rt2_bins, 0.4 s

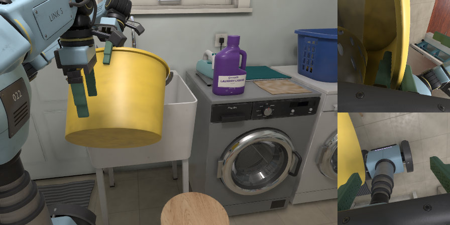R 337 -162 1076, 0 0 -100, 0 -100 0, 110. L 363 76 1109, -21 -60 -77, -18 -75 63, 9. Camera 447 -649 1264, 13 89 -43, 99 -15 -1

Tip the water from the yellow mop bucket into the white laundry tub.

0 128 128 128 128 128 128 0 150 183 168 117 132 184 255
